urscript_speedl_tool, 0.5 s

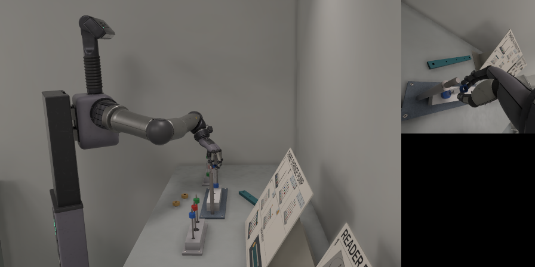R 35 471 1557, 0 100 0, 67 0 -75, 18, tips 11 24 104, 21 54 106, 5 56 105, -9 36 47. Base. Camera 604, -1 21 98, 100 4 0

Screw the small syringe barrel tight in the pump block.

speedl(in_tool([0.000, 0.001, 0.000, 0.00, 0.00, -1.71]), a=5)
rq_move(192)
set_thumb([0.002, -0.002, 0.000])
set_index([-0.002, 0.005, -0.002])
set_middle([0.000, 0.000, 0.000])
set_ring([0.000, -0.004, 0.014])
set_base([0.000, 0.000, 0.000])
